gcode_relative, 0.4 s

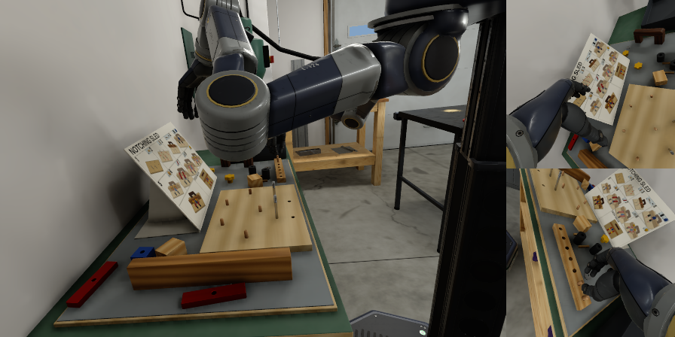R 523 -357 83, 2 6 -100, 39 92 7, 21, tips 15 29 125, 24 65 126, 6 65 126, -10 40 66, -22 39 60. L 522 148 336, 0 0 -100, -94 34 0, 96, tips 15 12 123, 21 -106 124, 4 -106 125, -13 -107 122, -28 -104 102. Base. Camera 131 722 417, 41 -85 -33, -91 -40 -11

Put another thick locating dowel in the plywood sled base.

T1 G91 G1 X0.3 Y-1.5 Z-4.8 A0.0 B0.0 C0.0 S20.8
